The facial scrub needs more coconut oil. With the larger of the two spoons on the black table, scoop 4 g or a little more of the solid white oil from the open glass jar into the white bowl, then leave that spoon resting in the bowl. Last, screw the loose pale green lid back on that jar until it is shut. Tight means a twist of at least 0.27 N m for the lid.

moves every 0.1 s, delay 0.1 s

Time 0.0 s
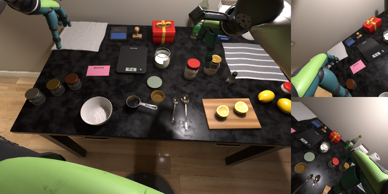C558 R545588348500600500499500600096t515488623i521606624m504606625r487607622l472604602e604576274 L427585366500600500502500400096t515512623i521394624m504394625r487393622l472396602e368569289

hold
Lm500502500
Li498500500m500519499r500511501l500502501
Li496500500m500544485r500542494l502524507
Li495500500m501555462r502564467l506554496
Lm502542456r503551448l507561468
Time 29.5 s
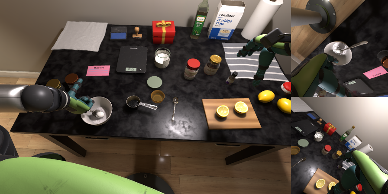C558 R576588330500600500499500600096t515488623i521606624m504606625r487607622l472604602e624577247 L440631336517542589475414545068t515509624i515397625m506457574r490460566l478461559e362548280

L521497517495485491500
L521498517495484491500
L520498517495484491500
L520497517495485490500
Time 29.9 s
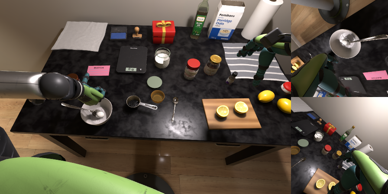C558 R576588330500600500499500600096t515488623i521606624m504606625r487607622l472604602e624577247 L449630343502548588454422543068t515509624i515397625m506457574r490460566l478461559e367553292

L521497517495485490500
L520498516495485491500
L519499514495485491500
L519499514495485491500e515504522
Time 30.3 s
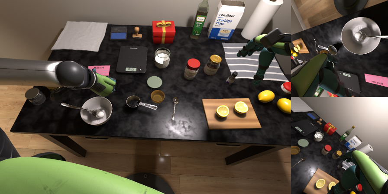C558 R576588330500600500499500600096t515488623i521606624m504606625r487607622l472604602e624577247 L457630350489555583434433536068t515509624i515397625m506457574r490460566l478461559e373557302

L520499514495485491500
L520499513494485491500
L518500511494485490500
L517500511495484490500
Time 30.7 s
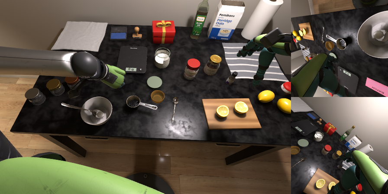C558 R576588330500600500499500600096t515488623i521606624m504606625r487607622l472604602e624577247 L465630356479564574419446524068t515509624i515397625m506457574r490460566l478461559e379559310

L517501510495485491500
L518501509495485491500
L518501508495485491500
L517501508495485491500
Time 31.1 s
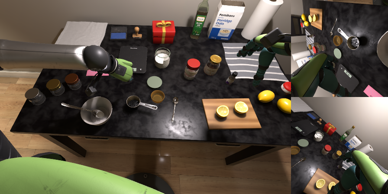C558 R576588330500600500499500600096t515488623i521606624m504606625r487607622l472604602e624577247 L472630359472573563409459507068t515509624i515397625m506457574r490460566l478461559e386562316

L517501508495485491500
L517502507495485491500
L517502507495485491500
L516502508495484491500
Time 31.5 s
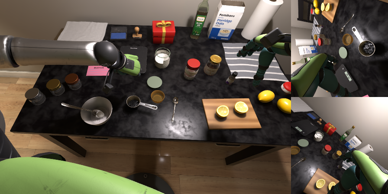C558 R576588330500600500499500600096t515488623i521606624m504606625r487607622l472604602e624577247 L480631362470582549405472488068t515509624i515397625m506457574r490460566l478461559e391566320

L516501508495485491500
L516502507495485491500
L516501508495485491500
L516502508495485491500e512505507
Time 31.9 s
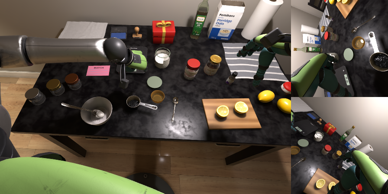C558 R576588330500600500499500600096t515488623i521606624m504606625r487607622l472604602e624577247 L487633365471589535407483468068t515509624i515397625m506457574r490460566l478461559e397569323

L516502507495485491500
L516502507495485491500
L516502507495485491500
L515503508495485491500
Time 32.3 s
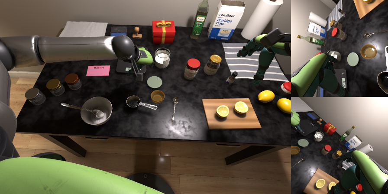C558 R576588330500600500499500600096t515488623i521606624m504606625r487607622l472604602e624577247 L494634368477595522415491448068t515509624i515397625m506457574r490460566l478461559e402572326

L515507508495485491500
L515512508496486492500
L515518508496487492500
L514523509496487492500
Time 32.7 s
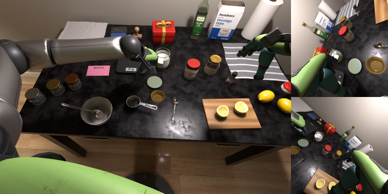C558 R576588330500600500499500600096t515488623i521606624m504606625r487607622l472604602e624577247 L501638371486598510428497431068t515509624i515397625m506457574r490460566l478461559e408578327

L514530510496488493500
L514536510496489493500
L514539510497489493500e519521498
L512538509497490494500
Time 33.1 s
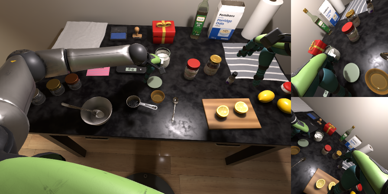C558 R576588330500600500499500600096t515488623i521606624m504606625r487607622l472604602e624577247 L508651375496600502441499419068t515509624i515397625m506457574r490460566l478461559e416587327

L508524505498494497500
L502507502500498499500
hold
hold
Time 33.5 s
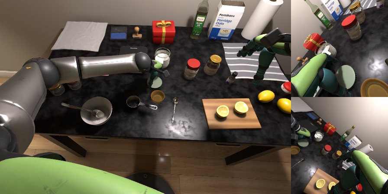C558 R576588331500600500499500600096t515488623i521606624m504606625r487607622l472604602e624577247 L511660377500600499447499415068t515509624i515397625m506457574r490460566l478461559e419591326

L500500500
Lt500501500i501500500m500500504r500500501
Li503499500m499495523r500502512l501502506
Lt500502500i505498500m498472544r498488540l501499526
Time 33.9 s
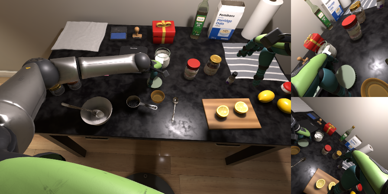C558 R576588330500600500499500600096t515488623i521606624m504606625r487607622l472604602e624577247 L511660377500600500447500415068t515510624i516397625m507457577r490460567l478461559e419591326

Lt500502500i505497500m497448544r496454554l497476546
Lm498449527r496436541l492440538
Lt500501500m501469508r499446515l492438517
Lm501482500r501477500l497462498
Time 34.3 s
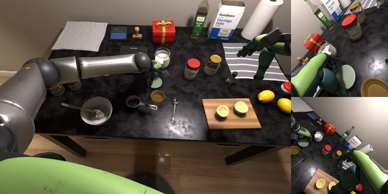C558 R576588330500600500499500600096t515488623i521606624m504606625r487607622l472604602e624577247 L511660377500600500447500415096t515511623i521396625m503406626r486410624l473423610e419591326

Lr501490498l500485494
hold
Rr500499500 Ll500496498
Ri501500500m501500500r500480501l501492504
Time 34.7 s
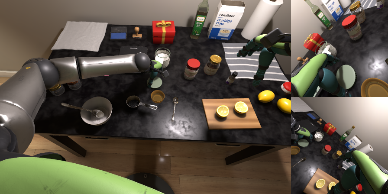C558 R576588330500600500499500600096t515488623i521606624m504606625r487607622l472604602e624577247 L511660377500600500447500415096t515512623i521396625m504394625r487394622l472397603e419591326

Ri502500500m502500500r501448487l503463506
Ri502500500r502437457l507439486
Rr502458447l506446460
Rr502486460l505473455
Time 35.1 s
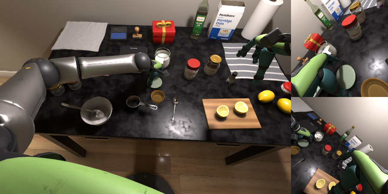C558 R576588330500600500499500600096t515488623i523605624m506606625r489545595l476552600e624577247 L511660377500600500447500415096t515512623i521396625m504394625r487393622l472396602e419591326

Rr501499487l501496473
Rr500500498l500500491
Rr500500498 Lt500498501i500501500m500503500r500503500l500502501
Rr500500498l500500498 L501502500
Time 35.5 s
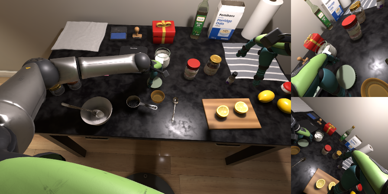C558 R576588330500600500499500600096t515488623i523606624m506606625r490540569l479539563e624577247 L511660377500600500447500415096t515512623i521396625m504394625r487393622l472396602e419591326

Rr500500498 L501505499
Rr500500498l500500498 L501506499
Rl500500498 L501505500
L501505500i500496499
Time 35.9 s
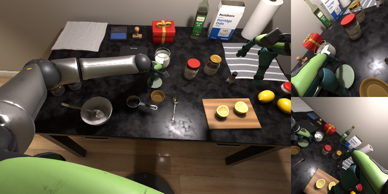C558 R576588330500600500499500600096t515488623i523606624m506606625r490540567l479539561e624577247 L511662376500600499447500415096t515510624i521401626m504397625r487396622l472398603e420592326

L501506499
L501506499
L500506500
L500505500
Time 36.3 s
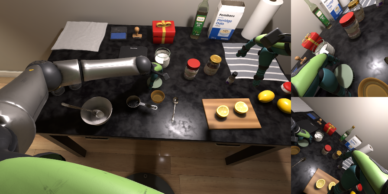C558 R576588330500600500499500600096t515488623i523606624m506606625r490540566l478539560e624577247 L511664376500600500447500415096t516510624i521397625m504397625r487396622l472398603e421593325

L500505500
L500506500
L500506500
L500505500
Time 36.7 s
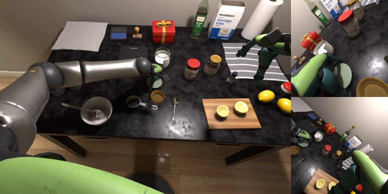C558 R576588330500600500499500600096t515488623i523606624m506606625r490540566l478539560e624577247 L511666376500600499447500415096t516510624i521397625m504397625r487396622l472398603e421594325

L500505500
L500506500
L500506500
L500505500
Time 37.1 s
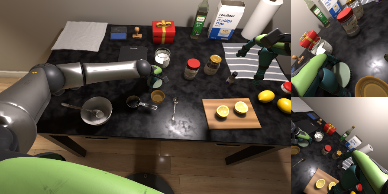C558 R576588331500600500499500600096t515488623i523606624m506606625r490540566l478539560e624577247 L512668376500600500447500415096t516510624i521397625m504397625r487396622l472398603e422595324

L499500500
L499499499
hold
hold
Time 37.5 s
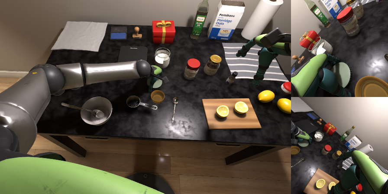C558 R576588330500600500499500600096t515488623i523606624m506606625r490540566l478539560e624577247 L511668376500600500447500415096t516510624i521397625m504397625r487396622l472398603e422595324

hold
hold
hold
L500499500501499500500t499495501i500501500m500503500r500503500
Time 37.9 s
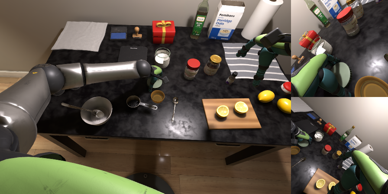C558 R576588330500600500499500600096t515488623i523606624m506606625r490540566l478539560e624577247 L511668376500600500447500415096t516510624i521397625m504397625r487396622l472398603e422595324

Lt499490501i500507500m500509500r500509500l500504502
Lt500487500i500512500m500512500r500512500l500506503
Lt500489500i500511500m500512500r500512500
Lt500491500i500511500m500511500r500510500l500504502
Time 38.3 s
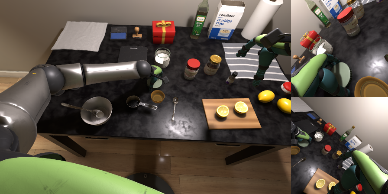C558 R576588330500600500499500600096t515488623i523606624m506606625r490540566l478539560e624577247 L511668376500600500448501415077t515499625i521407625m504406625r487407622l472402606e422595324

Li500502501m500501500r500503500l501506503
Lt501473500i500510501m500504500
Lt502455494i499518500m500508499r500498500
R499502501500501501500 L500497500t502454492i499523499m500513499r500506500
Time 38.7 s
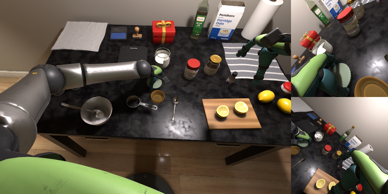C558 R576588330500600500499500600096t515488623i523606624m506606625r490540566l478539560e624577247 L511668376500600500448501415074t516496625i521408626m504407625r487411622l473408608e422595324

R493511506502504506500 L500485501t502455491i499526498m500516498r501508500l500502501
R487521512505507511500 L501471503500498500500i499527498m501517498r501509500
R484526515506509513500 L503466508500494500500
R483527515506509514500 L505466513499490500500
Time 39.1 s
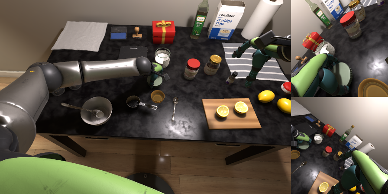C558 R572594334490599505506496600096t515488623i523606624m506606625r490540566l478539560e622585246 L512660377500600501450501413073t516495625i521408626m504407625r487412622l473411609e421592326

R484527515505509514500 L506468518499486500500
R484527515505509514500 L507469522500483500500e518489511
R483528515506510514500 L507470524500482500500
R484527515506510514500 L507472524500482501500
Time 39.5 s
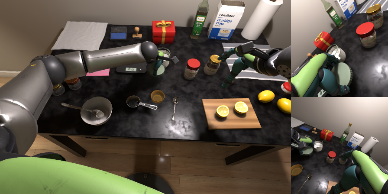C558 R564606341470594515521491597096t515488623i523606624m506606625r490540566l478539560e616596243 L514646386500600500470500404073t516495625i521408626m504407625r487412622l473411609e428588330

R483527515506509514500 L508477524500482501500t500455491
R483528515506509513500 L508483525500482500500
R483528515506510513500 L508491527500481500500
R483528515506510514500 L508497527500481501500
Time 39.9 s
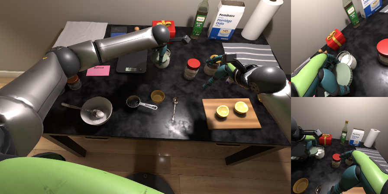C558 R556618349455585528537489592096t515488623i523606624m506606625r490540566l478539560e607609241 L517637397500600500498500400073t516495625i521408626m504407625r487412622l473411609e441585333

R482528515505509514500 L509501528500482501500
R482529515505509514500e470526494 L509503529501482500500
R483527515506510513500e468524494 L508504528501482500500
R484526514506509512500e465524494 L508505525500483500500
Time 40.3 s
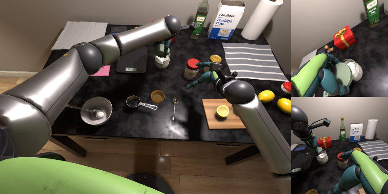C558 R548630356444571541551491585096t515488623i523606624m506606625r490540566l478539560e594620238 L521637409500600500525500403073t516495625i521408626m504407625r487412622l473411609e461581333

R483527515505509512500e461523495 L505503517501489500500
R482528516505509512500 L501501506501496501500
R481528517505508511500 Lt499455491
R481529517504507510500
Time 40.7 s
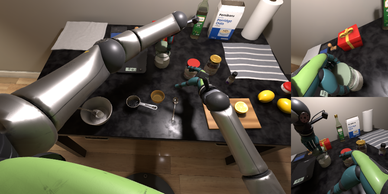C558 R540641363438557554563495577096t515488623i523606624m506606625r490540566l478539560e576629237 L523638415500600500538500408073t516495625i521408626m504407625r487412622l473411609e472578331

R482528517503506509500
R482527517503506508500
R487518512
R494507504501502501500
